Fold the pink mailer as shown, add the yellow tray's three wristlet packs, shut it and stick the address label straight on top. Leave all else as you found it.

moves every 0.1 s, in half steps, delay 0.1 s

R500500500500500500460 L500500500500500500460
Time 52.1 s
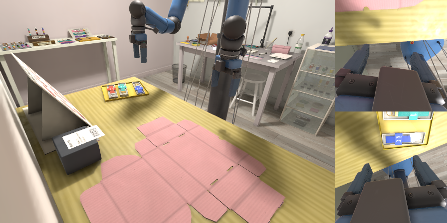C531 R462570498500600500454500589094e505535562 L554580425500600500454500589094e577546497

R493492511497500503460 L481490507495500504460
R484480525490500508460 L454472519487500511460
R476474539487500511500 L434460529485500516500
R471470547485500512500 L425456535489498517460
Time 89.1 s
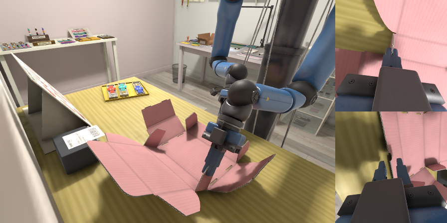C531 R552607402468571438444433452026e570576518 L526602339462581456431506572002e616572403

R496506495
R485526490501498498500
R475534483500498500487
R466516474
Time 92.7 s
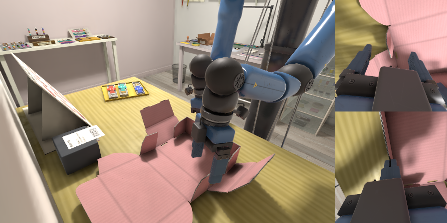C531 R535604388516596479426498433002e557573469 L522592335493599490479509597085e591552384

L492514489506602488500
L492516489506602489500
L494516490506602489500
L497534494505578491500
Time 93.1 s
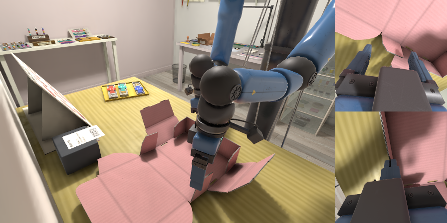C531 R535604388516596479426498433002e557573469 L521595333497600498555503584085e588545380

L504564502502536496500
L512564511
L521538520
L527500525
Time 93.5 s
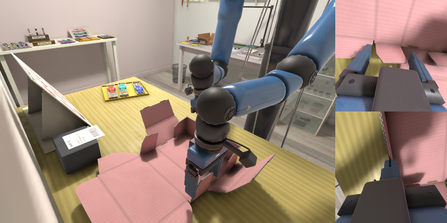C531 R535604388516596479426498433002e557573469 L523606335500600501574499567085e587544379

L534474531500500500500
L540468536
L545478539
L546492542
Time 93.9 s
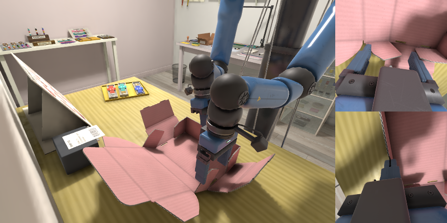C531 R535604388516596479426498433002e557573469 L530600341498600499574502567086e595555385

L546504542
L543514538
L537520533
L525522522
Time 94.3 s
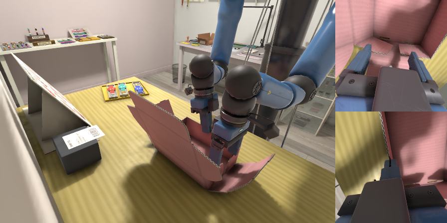C531 R535604388516596479426498433002e557573469 L540599349498600499574502567086e603563391

L511522510505500494500
L502520501506500492500
L502520501
hold
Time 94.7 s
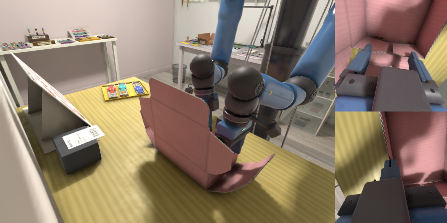C531 R535604388515596478426497433002e557573469 L542600352500600500575501567085e605565393

hold
R502514501
R502508501505502496520
R502506501
hold
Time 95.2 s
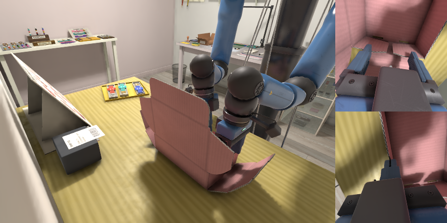C531 R535604388516596479426497433002e557573469 L542600352500600500575501567085e605565393

hold
hold
hold
R499498497
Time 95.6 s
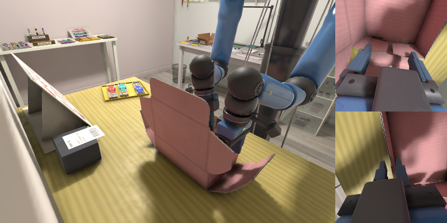C531 R536604389517597480425499434022e557573469 L542600352500600500575500567085e605565393

R499468497
R491436500496502500500
R462428512486512502500
R428430526479524502500
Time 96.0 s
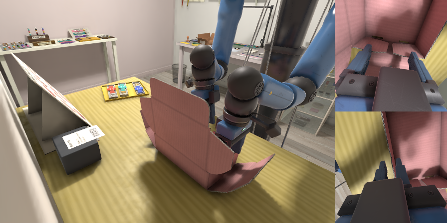C531 R534594389516596476424497435022e556573467 L542600352500600500575500567085e605565393

R411438537479542493500
R406448542481558484538
R405458545485564477500
R403466549489564474500
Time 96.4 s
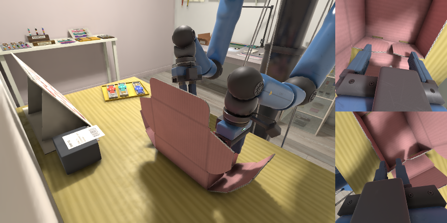C531 R515580399510590457406495467022e552574473 L542600352500600500575500567085e605565393

R400476550493560474500
R399488551498558474500
R398506553502558470500
R400522550507554465500
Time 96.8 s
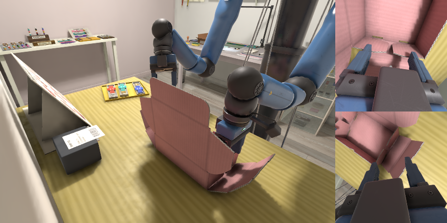C531 R493576411506586449402515513060e544573477 L542600352500600500575500567085e605565393

R409548541513550462500
R419572530517548459500
R443594511511552465500
R472598490504554475500
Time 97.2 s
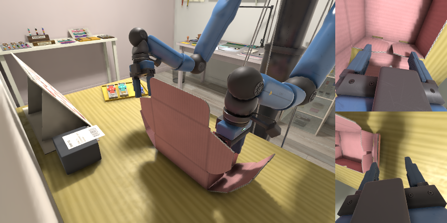C531 R474587420513587452423539551060e533569479 L542600352500600500575500567085e605565393

R509560464496536482500
R539512446489512487500
R553492437486502488500
R552490434485500485500
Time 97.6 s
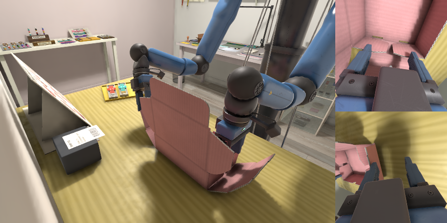C531 R477597414513584447442550564060e537571480 L542600352500600500574500567085e605565393

R551494436481498481500
R552496439477498479500
R551496441481500484500
R549498440489500490500
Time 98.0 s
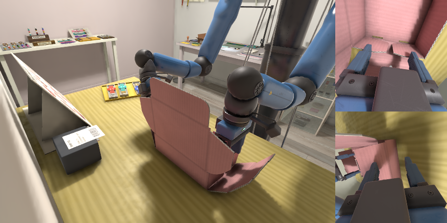C531 R490595399525571434451568554060e540572479 L542600352500600500574500567085e605565393

R548504442
R545510444501500503511
R528518463513502518500
R509524482528504533500
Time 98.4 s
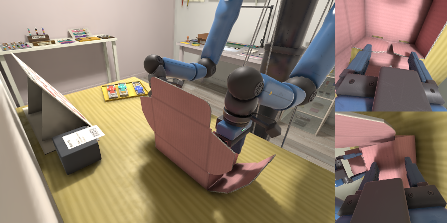C531 R500595388526569432452570553060e545573477 L542600351500600500574500567085e605565393

R501526489533504540500
R498528490534506542493
R497540494532508548500
R495550497526508554476
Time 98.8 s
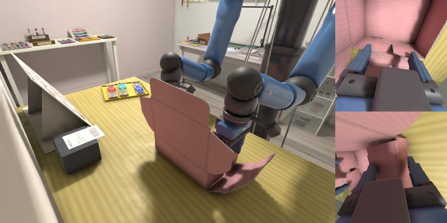C531 R502601386497588452437536569071e550573473 L542600352500600500574500567085e605565393

R491550504520506553500
R489542508514502548460
R486528509503502533463
R489516508493500519500
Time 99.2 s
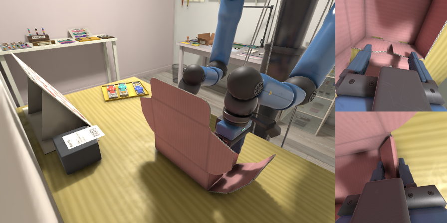C531 R500608387462585463433502574027e558575476 L542600352500600500575500567085e605565393

R488512510
R488512510
R488512510
R489512508504502502495
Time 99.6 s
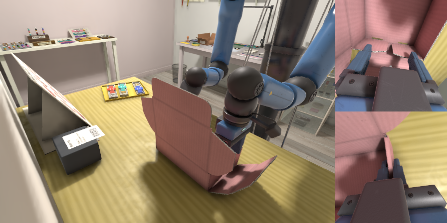C531 R499608388458581459432502573014e561577480 L542600351500600500575500566085e605565393

hold
R492512507502500501500
hold
hold
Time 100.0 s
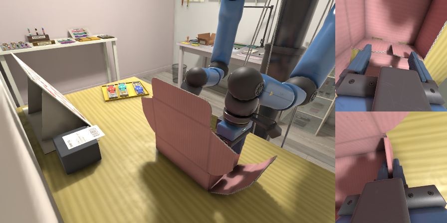C531 R499608388457581460433501574013e561577480 L542600351500600500575500566085e605565393

R491512509503500499506
hold
hold
hold
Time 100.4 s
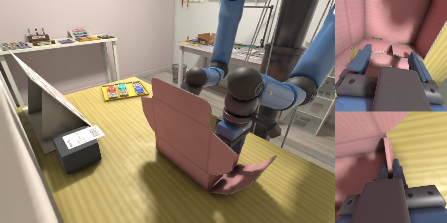C531 R499608388457581460433501574013e561577481 L542600351500600500575500566085e605565393

hold
hold
R493514505 L498480499494498511500
R493516505 L500442500485496524500
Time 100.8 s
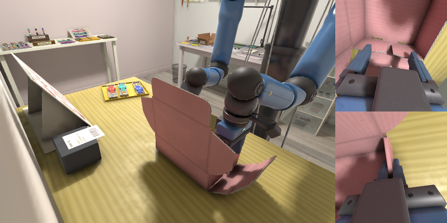C531 R499608389457581460433501574013e561577481 L542600352499600500575501566085e605565393

R495518504 L513414497484486535500
R496520503 L528412490491470538475
R497524501 L541426469508450540500
R500526500 L548444446525434540500
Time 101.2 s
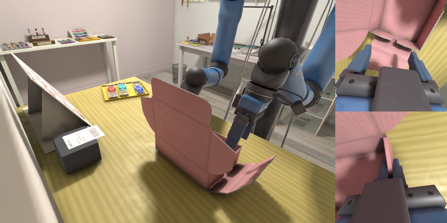C531 R498608389457581460433501574013e561577481 L546582350473596489559526577085e613570397

L552468425535426532500
R500526500503500499500 L550490416543428522500
L545512413548432511500
L539532416553436502500
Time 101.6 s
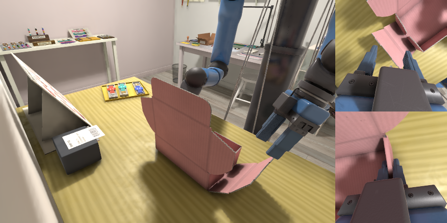C531 R498608389457581460433501574013e561577481 L557575337458591494511512599060e621570390

L529556427558440492500
L518574439561442486500
L503586459549438496500
L488586480533436506500
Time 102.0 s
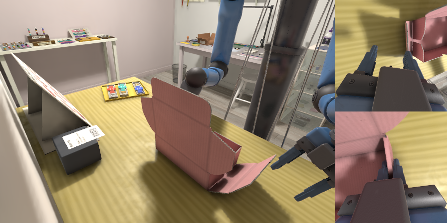C531 R498608389456581460433500574013e561577481 L564589320459590516458466584060e622564377

L469552516522458509500
L453510543516486513500
L445492555513498514500
L442490556515500515500
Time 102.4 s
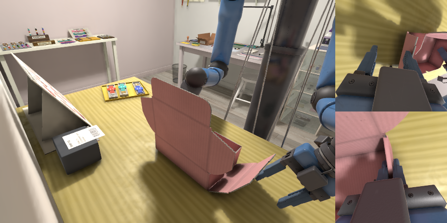C531 R498608389456581460433500574013e561577481 L557597325448583520443449564060e624567380

L444494557519500519500
L447496556523500521500
L447498556519502516500
L447498554511502510500
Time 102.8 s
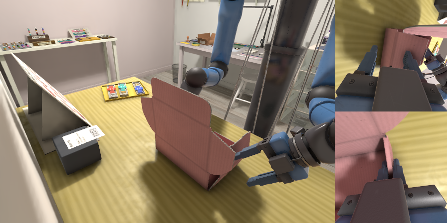C531 R498609389456581460433500574013e561577481 L545595338437571531451432555060e624569385

L448504552
L453510548498500499511
L467518530482498486500
L483524511465496475500
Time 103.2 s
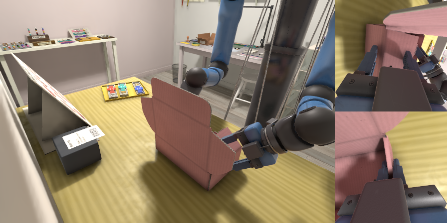C531 R498609389456581460433500574013e561577481 L535596349437571532451432555060e622570390

R501526498 L489528503458496472500
L491530500454494472493
L494538495448492475500
L498548495443492480476
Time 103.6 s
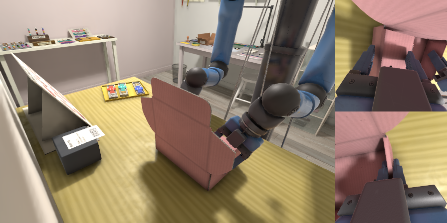C531 R498609389456581460433500574013e561577481 L533601351452588502438465570071e619572397

L503550490445496485500
L506542488453498491460
L506534488468498501490
L505526494484500510490
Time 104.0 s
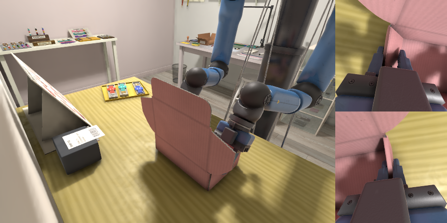C531 R498609389456581460433500574013e561577480 L535607347460585465433500574028e624575407

L504524497495500506490
L506524497500498500490
L505520494501498498490
L501518498501500498492
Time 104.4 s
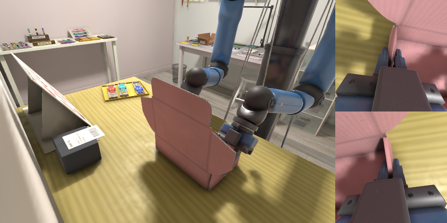C531 R498609389456580460433500574013e561577480 L536608346455581461434499575016e628576409

L501518498
hold
L500518500
hold
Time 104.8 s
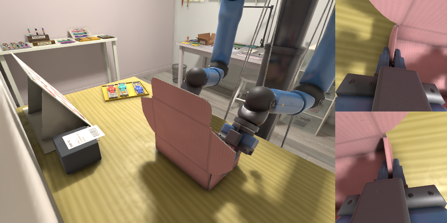C531 R498609389456580460433500574013e561577481 L536608346455581462434498575014e629577410

hold
hold
hold
hold
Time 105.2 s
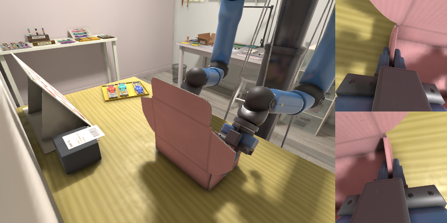C531 R498609389456580460433500574013e561577481 L536608346455581461434499575013e629576410

L500518500502500496505
hold
hold
R500526500501500498510 L500518500502500496510
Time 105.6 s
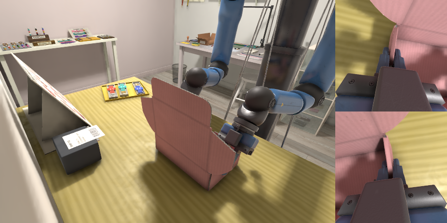C531 R498609389456580460433500574013e561577481 L536608346455581461433499575013e629576410

R500526500501500498506 L500518500502500496505
hold
L500502496
R497500501
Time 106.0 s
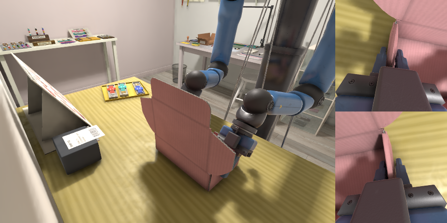C531 R499612388457581460433501574022e561577481 L536610346456582462433499575023e629577410

hold
R498498504502500501500 L501498498498500499500
R495494506505500503500 L502500496495498497500
R491490509508500506500 L505502496490498493500
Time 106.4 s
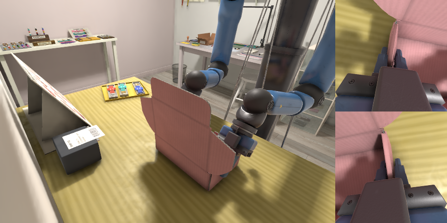C531 R499612388457581461433500574019e561577481 L536610346457581461433500575019e629577410

R490494511509500509500 L508506493489498490500
R490500511511500510500 L510508489489498490500
R493504510508500506500 L509508491493498492500
R494506508 L506510492
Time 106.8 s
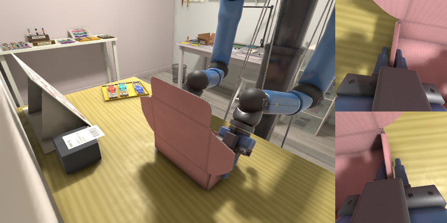C531 R497611390453581465433492573020e561577480 L537610346461581456433508574019e628576410

R495510506 L505516494497500496500
R493516505 L505524494
R494520503 L505532494
R494530503 L506534492
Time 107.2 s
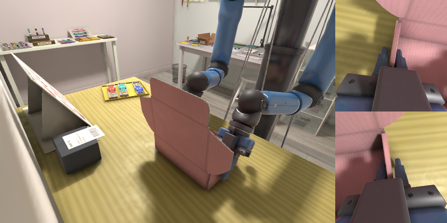C531 R497612390452581466433491573020e561577480 L537612346461580455433509574019e628576410

R493536505 L506538492
R493540505 L506542492
R493546505 L506546492
R493550505 L506550492
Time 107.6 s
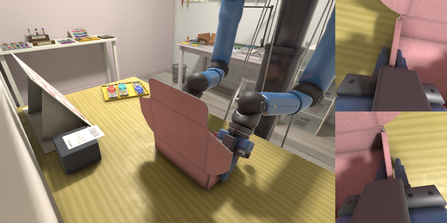C531 R497613390452581465433492573019e561576480 L537613346461581455433509574019e628576410

L506550492
R491548504
hold
hold
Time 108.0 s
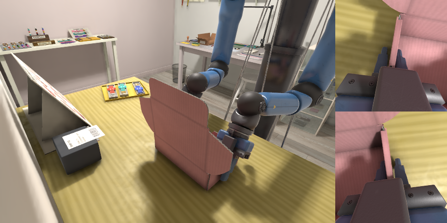C531 R498614390454582467432492573019e560576479 L537614346463582456433509574019e627576409

hold
hold
hold
R490544502498500508500
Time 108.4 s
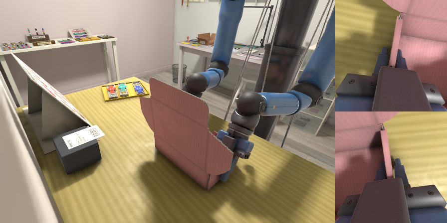C531 R498614390454583467432492573019e560576478 L537614346463582457433509574019e627576409

hold
L503544490
R493544501 L502544492
R494544499 L501544494
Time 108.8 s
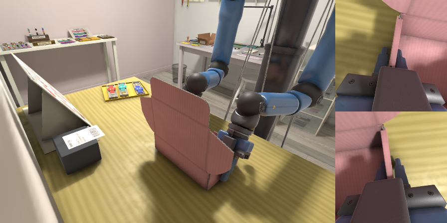C531 R498614390454583467432491573019e560576478 L537614346464582457433509574019e627576409

R495544497 L498544495
R496544495 L497544496
R496544495
hold
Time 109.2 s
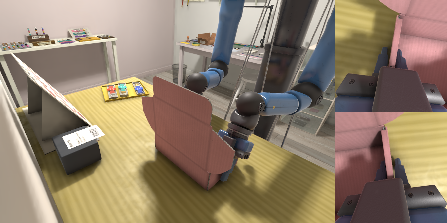C531 R498614390455583467432492573019e560576478 L537614346464583457434509574018e626576409

hold
hold
R495530497495504506500 L495530497495498506500
R495514497493504505500 L494516499498498508500
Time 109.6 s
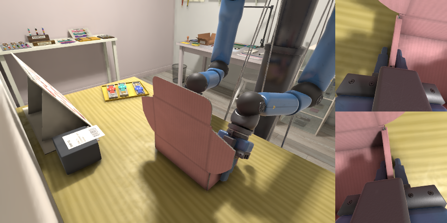C531 R498614390455583467431492572019e560576478 L537614346464583458434509574018e626576409

R493500496493504505500 L494500499497498510500
R492488498491504504500 L494488499497498510500
R494488499 L496490500496500507500
hold
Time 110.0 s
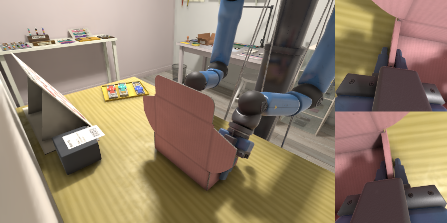C531 R497613390455582465433495574019e561577480 L536613346461582459433505574018e628577410

L502498501
hold
hold
L498502499
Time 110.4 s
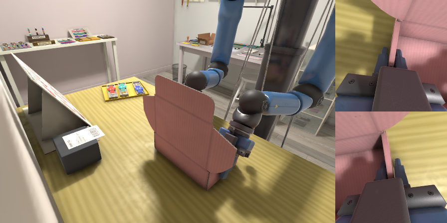C531 R497612390454581464433495574019e561577480 L536612347460581458433505574018e628577410

R500504500 L498504499
hold
R500502500
hold
hold
